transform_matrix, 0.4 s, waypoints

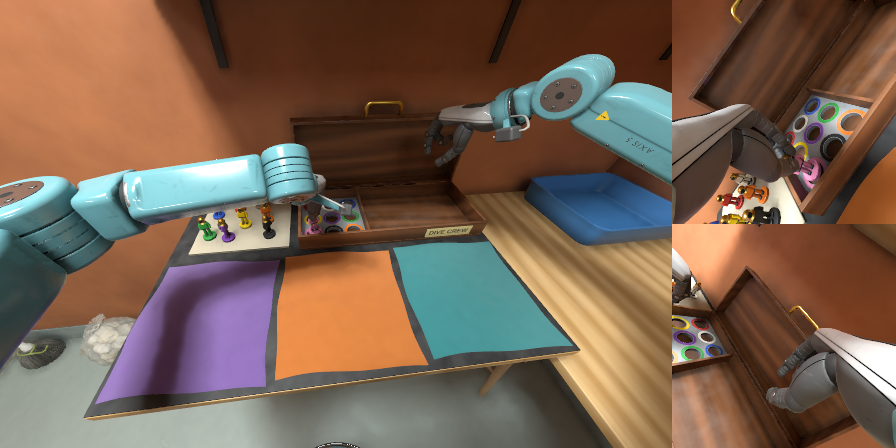R 643 -246 199, 26 15 -95, 83 48 30, 11, tips 15 28 124, 16 65 125, 7 44 74. L 590 26 85, 16 7 -99, -97 18 -14, 6, tips 15 -35 125, 21 -54 125, 5 -59 125. Base. Head -3 43. Camera 185 -4 426, 73 -4 -68, -5 -100 0
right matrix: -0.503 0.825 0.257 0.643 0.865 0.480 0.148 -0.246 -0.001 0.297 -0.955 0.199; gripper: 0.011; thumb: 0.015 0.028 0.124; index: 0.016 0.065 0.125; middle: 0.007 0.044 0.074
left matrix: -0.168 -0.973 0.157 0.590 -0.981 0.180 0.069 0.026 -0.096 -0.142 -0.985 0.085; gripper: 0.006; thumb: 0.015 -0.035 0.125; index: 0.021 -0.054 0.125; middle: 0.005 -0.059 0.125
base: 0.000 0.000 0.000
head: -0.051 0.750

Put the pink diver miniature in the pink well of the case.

right matrix: -0.503 0.825 0.257 0.643 0.864 0.480 0.148 -0.246 -0.001 0.297 -0.955 0.199; index: 0.015 0.064 0.125; middle: 0.007 0.044 0.073
left matrix: -0.167 -0.971 0.169 0.589 -0.980 0.182 0.082 0.027 -0.110 -0.152 -0.982 0.079; gripper: 0.000; thumb: 0.015 -0.042 0.122; index: 0.021 -0.052 0.124; middle: 0.005 -0.054 0.123
head: -0.051 0.747
